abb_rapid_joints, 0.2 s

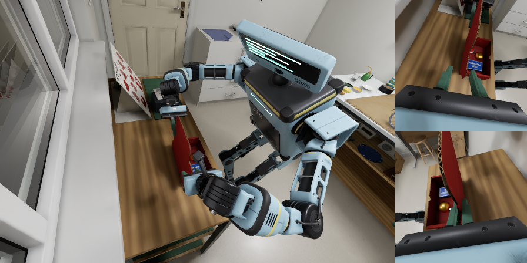R joints 107 34 -69 92 105 -61 -40, 569 -27 145, 4 76 -65, 100 -2 3, 6. L joints 101 41 -43 80 106 -92 -56, 594 208 197, 0 -72 -70, -100 3 -3, 40. Torso joints 320. Base. Camera 775 488 734, -37 -61 -71, -92 37 16
T_ROB_R: MoveAbsJ [106.8,33.9,-69.0,92.3,104.9,-60.6,-39.5], vmax, fine, tool0;
T_ROB_R: g_MoveTo 5.8;
T_ROB_L: MoveAbsJ [100.7,41.0,-42.7,80.2,105.8,-92.1,-55.5], vmax, fine, tool0;
T_ROB_L: g_MoveTo 39.8;
Set_torso [319.6];
Set_base [0.0,0.0,0.0];

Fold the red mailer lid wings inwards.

T_ROB_R: MoveAbsJ [106.8,33.9,-69.0,92.4,104.8,-60.5,-39.4], vmax, fine, tool0;
T_ROB_R: g_MoveTo 0.0;
T_ROB_L: MoveAbsJ [98.8,38.6,-42.4,74.4,105.4,-90.6,-60.7], vmax, fine, tool0;
T_ROB_L: g_MoveTo 41.3;
